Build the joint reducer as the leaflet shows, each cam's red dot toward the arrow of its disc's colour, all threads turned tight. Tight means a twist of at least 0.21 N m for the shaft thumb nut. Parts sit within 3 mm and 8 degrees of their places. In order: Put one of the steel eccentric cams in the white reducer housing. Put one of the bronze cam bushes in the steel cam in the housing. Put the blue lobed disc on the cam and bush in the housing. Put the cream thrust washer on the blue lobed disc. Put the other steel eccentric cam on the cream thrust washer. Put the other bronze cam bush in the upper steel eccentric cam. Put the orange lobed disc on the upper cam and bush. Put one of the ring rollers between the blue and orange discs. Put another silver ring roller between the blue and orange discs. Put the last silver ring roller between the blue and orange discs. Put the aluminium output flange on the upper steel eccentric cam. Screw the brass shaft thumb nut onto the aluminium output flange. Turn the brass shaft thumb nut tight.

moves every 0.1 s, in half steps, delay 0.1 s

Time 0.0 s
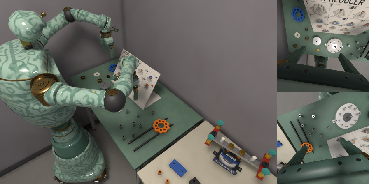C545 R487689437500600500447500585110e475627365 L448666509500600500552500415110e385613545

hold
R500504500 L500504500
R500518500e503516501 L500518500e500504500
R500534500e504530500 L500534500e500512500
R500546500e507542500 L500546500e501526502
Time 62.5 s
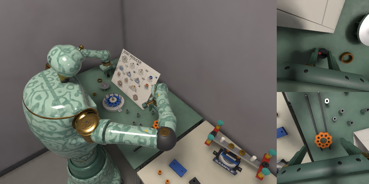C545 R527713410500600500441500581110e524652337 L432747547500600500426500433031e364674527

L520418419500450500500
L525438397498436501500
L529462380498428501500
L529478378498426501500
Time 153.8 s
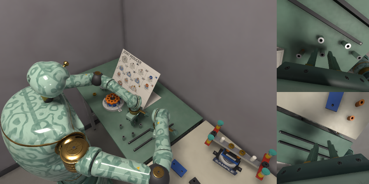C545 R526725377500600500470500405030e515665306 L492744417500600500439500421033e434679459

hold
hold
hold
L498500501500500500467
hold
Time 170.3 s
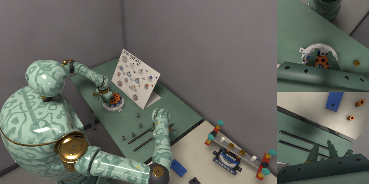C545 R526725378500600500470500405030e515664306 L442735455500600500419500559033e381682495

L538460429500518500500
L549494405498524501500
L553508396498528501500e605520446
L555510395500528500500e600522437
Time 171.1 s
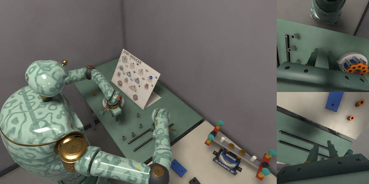C545 R526725377500600500470500405030e515664306 L462731416499600500444499583033e418681476

L550510400499526498500e560518408
L545508410499524498500
L534506434499516498500
L522506460499510498500
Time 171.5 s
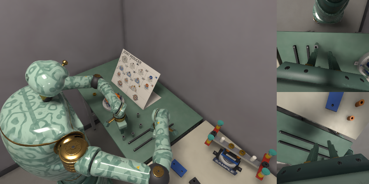C545 R526725377500600500470500405030e515664306 L472733395499600501460499592033e432684457

L510506482
L501508494
hold
L500502500
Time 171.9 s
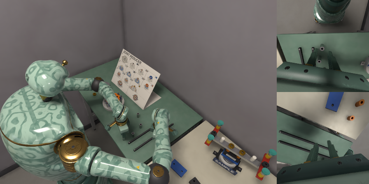C545 R526725378500600500470500405030e515664306 L474734392499600500463500593033e434685452

L500500500
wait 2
L496516498
L494532494
L494542494
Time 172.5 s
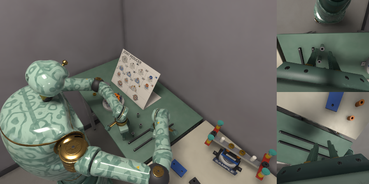C545 R526725377500600500470500405030e515664306 L474736392500600500463500593033e434686451

L497542495
L499536498
L497526499
L498514501
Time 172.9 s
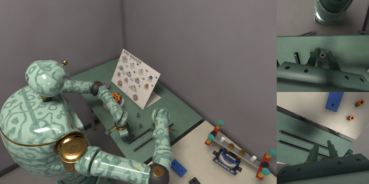C545 R526725377500600500470500405030e515664306 L474745391499600500463500593033e432692450

hold
hold
hold
L499498498499500498467
hold
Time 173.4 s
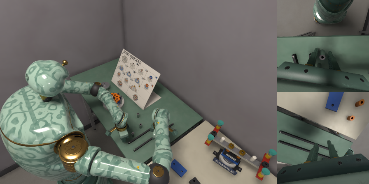C545 R526725377500600500470500405030e515664306 L474747391499600500463500593033e431694450

hold
hold
L495492508
L489476521
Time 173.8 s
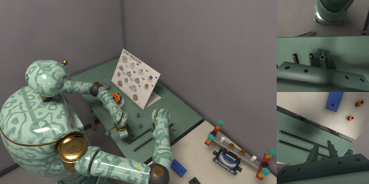C545 R526725377500600500470500405030e515664306 L474747391500600500463500593017e431694450

L475468546500502500500e485486547
L456470577e463488577
L445474601501502502500e445486593
L440474608501502502500
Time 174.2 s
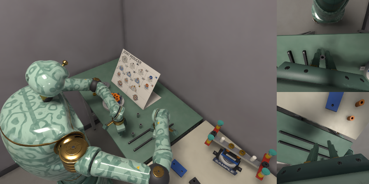C545 R526725377500600500470500405030e515664306 L468741400501600499464501593017e427691460

L441476605501504502500
L443476604
L441474605
L439474607501502502500e403480568
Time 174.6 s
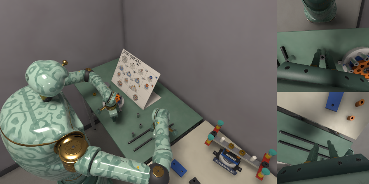C545 R526725377500600500470500405030e515664306 L456736423501600500465501594017e411687480

L440474608501504502500e397482558
L442476607e393478548
L443478604499502503500e392476539
L444484599501502502500e397480527
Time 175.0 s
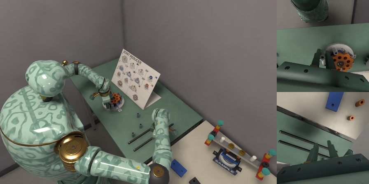C545 R526725378500600500470500405030e515664306 L444730446501600500467501594017e388683493

L456496577501502502500
L475516544
L490520518
L496512505
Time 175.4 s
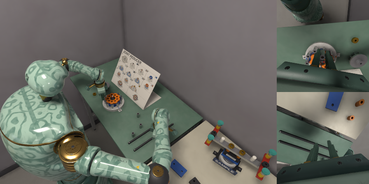C545 R526725378500600500470500405030e515664306 L435730463500600500468501595017e371681497

hold
hold
hold
hold
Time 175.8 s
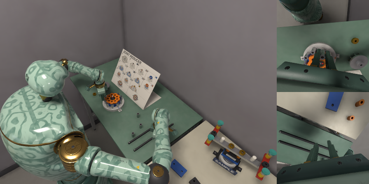C545 R526725378500600500470500405030e515664306 L434732463500600500468500595017e370681497

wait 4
L500502500
L501506502
L501510502
L500510500
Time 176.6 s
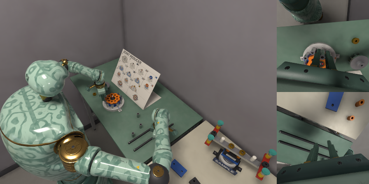C545 R526725378500600500470500405030e515664306 L435733463500600500468500595017e370682497

L501506502
L502504503
L501510502
L499518498
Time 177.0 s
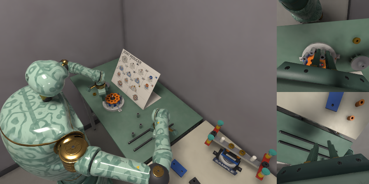C545 R526725377500600500470500405030e515664306 L435734464500600499468500595017e370683496

L497514499
hold
hold
L500512500
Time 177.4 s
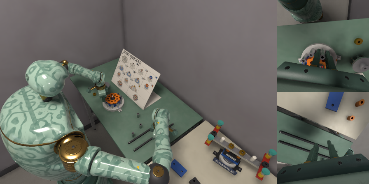C545 R526725377500600500470500405030e515664306 L435737464500600500468500595017e370685496

L500524500
L499522498
L498520501
hold
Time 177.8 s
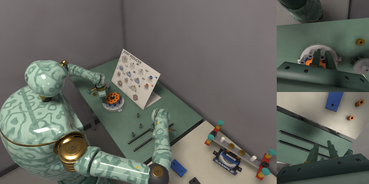C545 R526725377500600500470500405030e515664306 L435739464501600500468500595017e369686495

hold
L498512501
hold
L500508500
L500494500
L500478500
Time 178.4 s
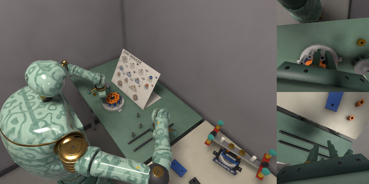C545 R526725377500600500470500405030e515664306 L435740464500600500468500595017e369686495

L500468500
L500468500
L500480500
hold
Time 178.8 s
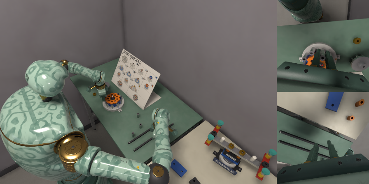C545 R526725377500600500470500405030e515664306 L435734464500600500468500595017e370683496

hold
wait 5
L499496498
L501494497
L502500499
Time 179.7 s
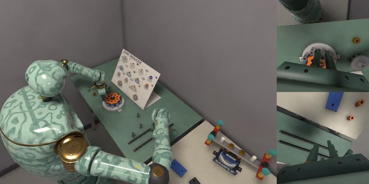C545 R526725378500600500470500405030e515664306 L435734464500600500468500595017e370683496

L500506500
L501506502
L502504503
L501512502
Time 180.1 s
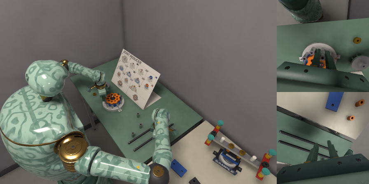C545 R526725378500600500470500405030e515664306 L436735464500600500468500595017e370683496

L497518499
L497520499
hold
hold
L497506499
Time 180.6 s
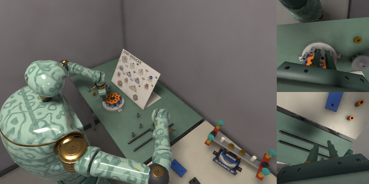C545 R526725377500600500470500405030e515664306 L436735464501600500468500595017e370684496

L497494499
L499484498
L499478498
L499484498
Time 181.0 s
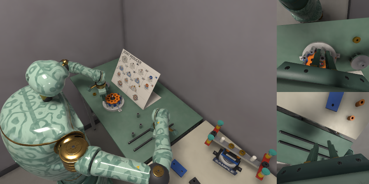C545 R526725378500600500470500405030e515664306 L436733464500600500468500595017e371683496

L500494500
hold
hold
hold
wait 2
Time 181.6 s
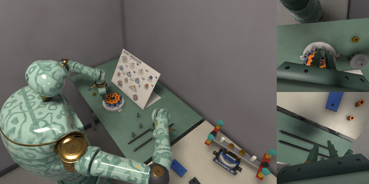C545 R526725378500600500470500405030e515664306 L436732464500600500468500595017e371681497

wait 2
L496506498499500503500
L494514494499500506500
L495514496
L497510499
L501506502
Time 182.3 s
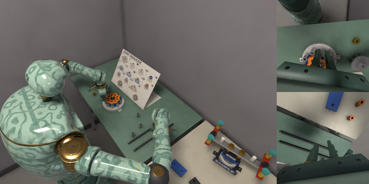C545 R526725378500600500470500405030e515664306 L435734463497600499468500595017e372683496

L502504503
L501510502
L497518499
L497516499
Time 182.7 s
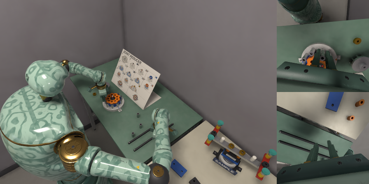C545 R526725377500600500470500405030e515664306 L435736464497600499468500595017e371684496

hold
L500498500
hold
hold
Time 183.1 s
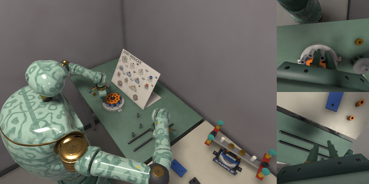C545 R526725378500600500470500405030e515664306 L435738464498600499468500595017e371685496

hold
L499512498501500497500
L497524499501500494500
L497522499
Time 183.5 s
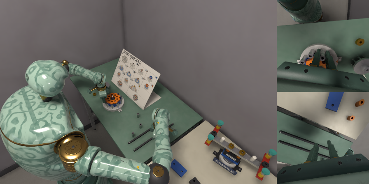C545 R526725377500600500470500405030e515664306 L435740464499600499468500595017e371685495

L500514500
L500508500
hold
hold
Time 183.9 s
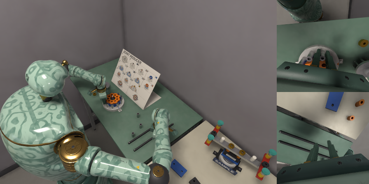C545 R526725378500600500470500405030e515664306 L435743464500600500468500595017e369688495

L499500498502500499516
hold
hold
hold
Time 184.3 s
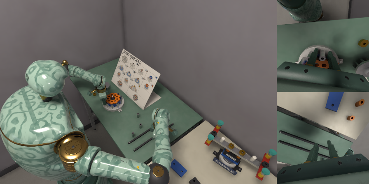C545 R526725378500600500470500405030e515664306 L435743464500600500468500595033e369688495

L498494501
L500474500
L502448499
L504416495498498501500
L514400489498492501500
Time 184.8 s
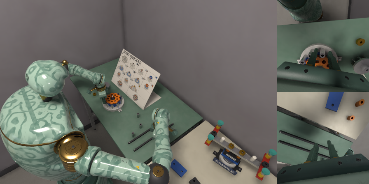C545 R526725378500600500470500405030e515664306 L435737464500600500468500595033e370685496

L547434466500474500500
L582478442500456500500
L599506428501448502500
L601512427500446500500e620504458
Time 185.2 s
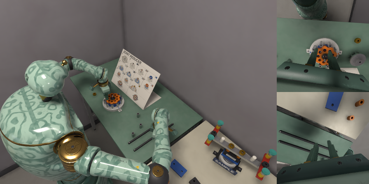C545 R526725378500600500470500405030e515664306 L445724457500600500451500587033e384676496

L598514427499446498500e609508448
L596516428499446498500
L599516428501446497500
L599516428501446497500
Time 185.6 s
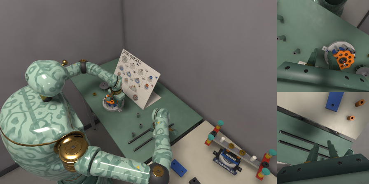C545 R526725378500600500470500405030e515664306 L466727442499600500421499561033e409676485

L599516428501446497500
L598516427501446497500
L594514432500448496500
L587514436500452496500
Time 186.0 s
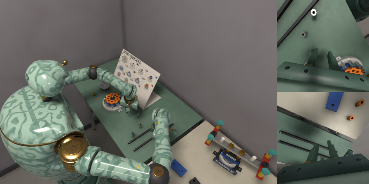C545 R526725378500600500470500405030e515664306 L487731426498600500403498525033e428675467

L563510453501464497500
L539508471501478497500
L519508488
L505510497
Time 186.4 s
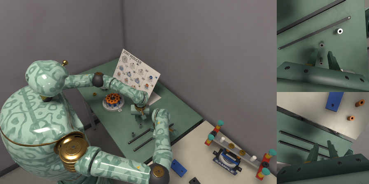C545 R526725377500600500470500405030e515664306 L502733416499600500400499498033e438675450

hold
L500502500
hold
hold
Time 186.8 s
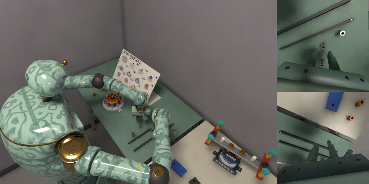C545 R526725377500600500470500405030e515664306 L502735415500600500400500497033e438676449

hold
L498514501500498500500
L498532501
L500542500
L500544500
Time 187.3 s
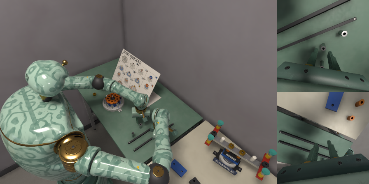C545 R526725377500600500470500405030e515664306 L502739416500600500400500497033e438677448

L499538498
L499526498
L497512499
hold
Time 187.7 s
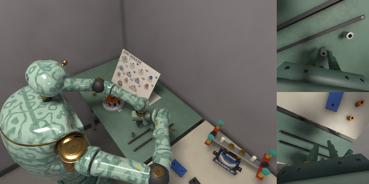C545 R526725377500600500470500405030e515664306 L502746415500600500400500497033e438682446

hold
hold
L500500500500500500467
hold
hold
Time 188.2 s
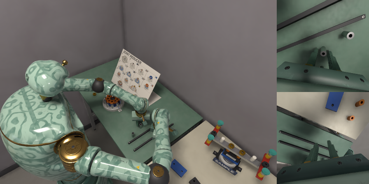C545 R526725377500600500470500405030e515664306 L502747416500600500400500497028e437682446

hold
L498496501
L492482510
L481470526
L460466553
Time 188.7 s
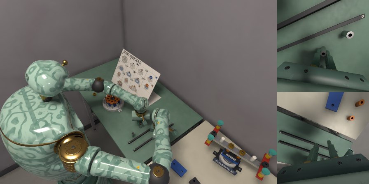C545 R526725377500600500470500405030e515664306 L502745416500600500400500496017e437682448

L441468579498502501500
L433468592
L430468596
L429470594
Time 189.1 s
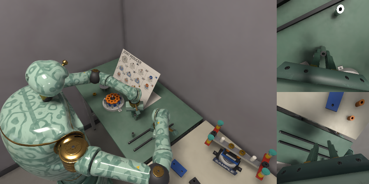C545 R526725378500600500470500405030e515664306 L491738432501600500400501497017e427679467

L429470594501502502500
L431470593
L431470593
L431468593
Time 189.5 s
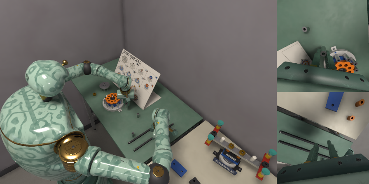C545 R526725378500600500470500405030e515664306 L476732452501600500400501498017e411675484

L431468593499502503500
L432470595
L431476593
L438498582
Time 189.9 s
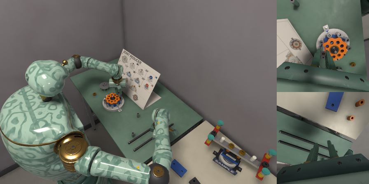C545 R526725378500600500470500405030e515664306 L462725472501600500400501499017e393671495

L449520570
L471532540
L490532514
L498518501
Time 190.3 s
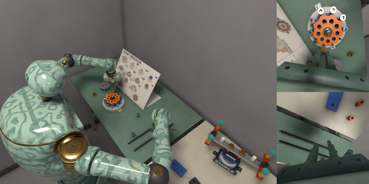C545 R526725378500600500470500405030e515664306 L451728486500600500400500499017e380672498

hold
hold
hold
L500500500
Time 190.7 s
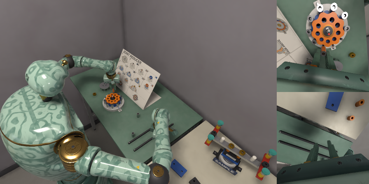C545 R526725378500600500470500405030e515664306 L451731486500600500400500499017e380674498

hold
hold
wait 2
L499506498
L501512497
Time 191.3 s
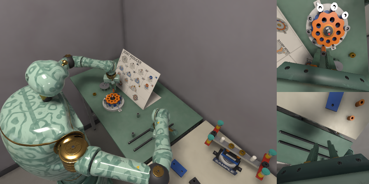C545 R526725378500600500470500405030e515664306 L451731487500600500400500499017e380674498

L502514499
L500510500
L498506497
L497504495
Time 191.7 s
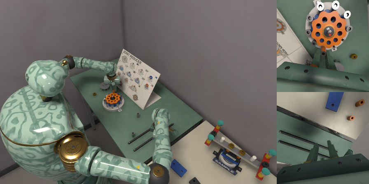C545 R526725378500600500470500405030e515664306 L452734486500600500400500499017e380675497

L498512497
L499520498
L499514498
hold
